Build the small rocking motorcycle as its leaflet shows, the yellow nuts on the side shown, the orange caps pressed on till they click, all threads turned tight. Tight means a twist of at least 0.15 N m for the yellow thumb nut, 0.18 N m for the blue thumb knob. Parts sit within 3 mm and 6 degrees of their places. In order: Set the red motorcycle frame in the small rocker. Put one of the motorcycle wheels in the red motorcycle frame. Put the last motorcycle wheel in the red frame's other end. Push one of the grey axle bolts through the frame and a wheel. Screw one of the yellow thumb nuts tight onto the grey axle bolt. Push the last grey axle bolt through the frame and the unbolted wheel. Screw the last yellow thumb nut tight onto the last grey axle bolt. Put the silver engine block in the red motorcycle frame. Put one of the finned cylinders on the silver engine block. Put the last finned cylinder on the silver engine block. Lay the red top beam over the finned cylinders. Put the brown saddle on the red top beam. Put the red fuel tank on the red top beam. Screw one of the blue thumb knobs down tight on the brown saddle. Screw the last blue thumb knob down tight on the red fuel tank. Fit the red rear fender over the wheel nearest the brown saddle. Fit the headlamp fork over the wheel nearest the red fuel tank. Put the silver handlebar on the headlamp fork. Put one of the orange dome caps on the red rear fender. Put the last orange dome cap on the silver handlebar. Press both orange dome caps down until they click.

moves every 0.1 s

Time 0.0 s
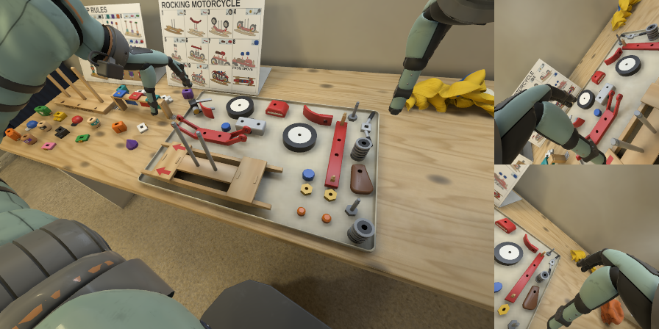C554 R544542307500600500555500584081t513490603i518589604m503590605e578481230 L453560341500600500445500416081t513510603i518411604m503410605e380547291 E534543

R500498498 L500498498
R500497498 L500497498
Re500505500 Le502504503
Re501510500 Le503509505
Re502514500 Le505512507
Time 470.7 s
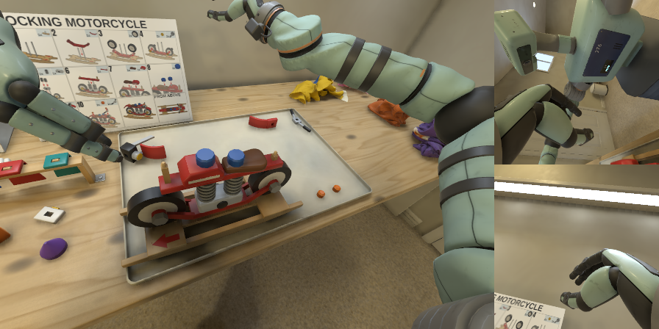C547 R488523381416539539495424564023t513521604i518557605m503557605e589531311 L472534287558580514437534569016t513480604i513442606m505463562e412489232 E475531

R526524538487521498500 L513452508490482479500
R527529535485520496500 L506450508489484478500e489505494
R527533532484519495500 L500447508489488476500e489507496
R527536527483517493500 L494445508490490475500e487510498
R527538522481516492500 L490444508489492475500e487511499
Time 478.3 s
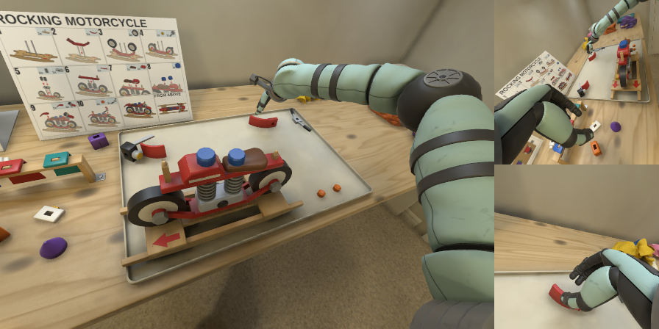C547 R524593401467594509526500596023t513521604i518557605m503557605e575529316 L396540275531594488464500407016t513480604i513442606m505463562e375542200 E475531

R501514499501501500500
R501517500
R501516500
R501514499
R500509498
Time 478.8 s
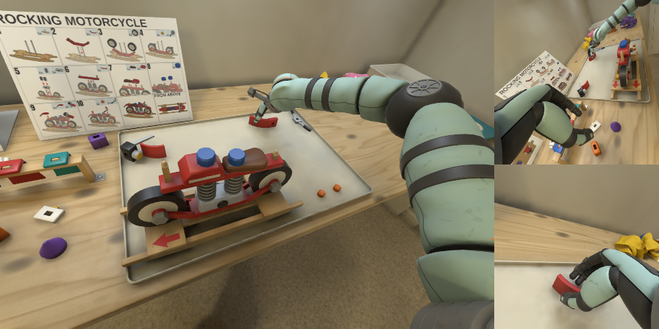C547 R524602401467594509527500596023t513521604i518557605m503557605e574534317 L396540275531594488464500407016t513480604i513442606m505463562e375542200 E475531

R501505498
hold
R501499499500500501500
hold
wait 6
R500498498t500505500i500496500m500496500
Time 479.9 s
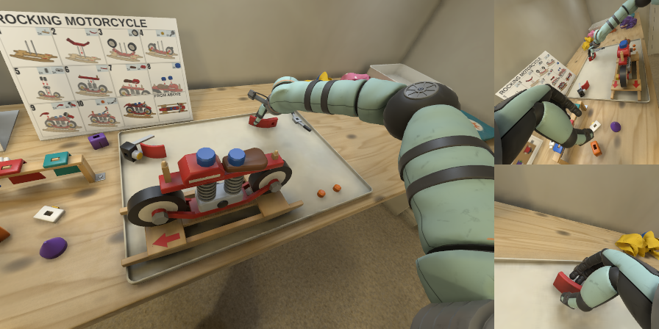C547 R524603401467594509527500596023t513521604i518557605m503557605e573535317 L396540275531594488464500407016t513480604i513442606m505463562e375542200 E475531

hold
Ri500496500m500495500
R501498499t500504500i500496500m500495500
Rt500504500i500496500m500495500
Rt500504500i500496500m500495500
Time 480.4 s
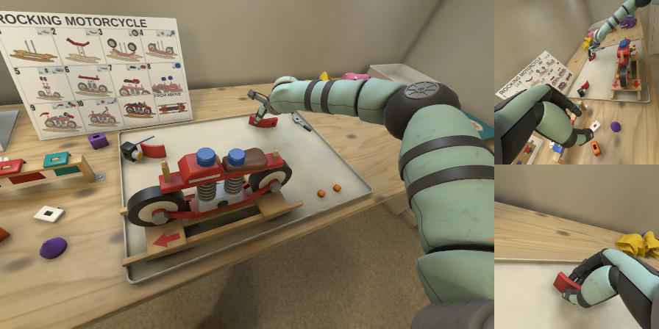C547 R524603401467594509527500596011t513528604i518551605m503550605e574535317 L396540275531594488464500407016t513480604i513442606m505463562e375542200 E475531

Rt500504500i500495500m500495500
Rt500502500i500495500m501500500
Rt500499500i500495500m500501500
Rt500503499i500499499m500498499
Rt500508498i500497499m500496499
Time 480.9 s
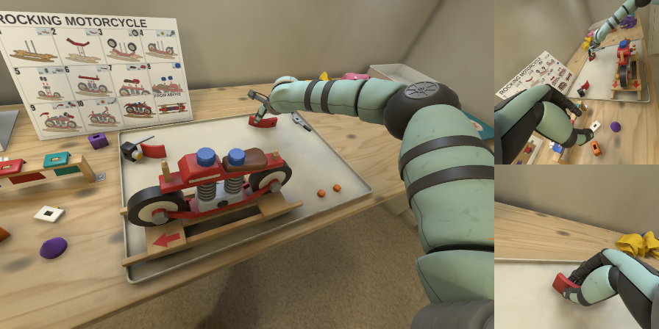C547 R524603401467594509527500596007t513528605i518547606m503549605e573535317 L396540275531594488464500407016t513480604i513442606m505463562e375542200 E475531

Rt501513496i499495497m500494498
Rt501514495i499493497
hold
hold
Rt501512496 Lt500501500i500498500m500500501
Lt499507501i501491501m499500509
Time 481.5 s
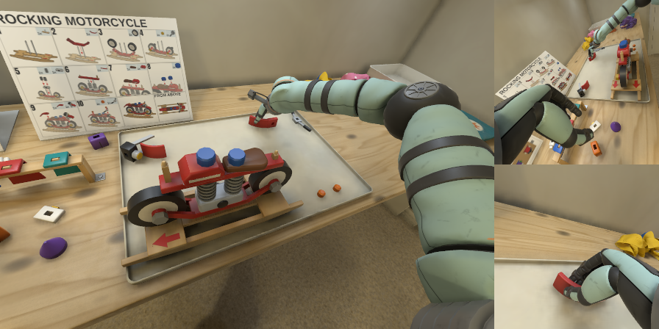C547 R524603401467594509527500596004t513531604i517547605m503548605e574535317 L396540275531594488464500407016t513480604i513441606m505463562e375542200 E475531

Lt499518502i500480501m498492527
Lt500524500i503475499m497468540
Lt500523498i503481498m498450533
Li505488497m500455517
Lt500508498m501477503
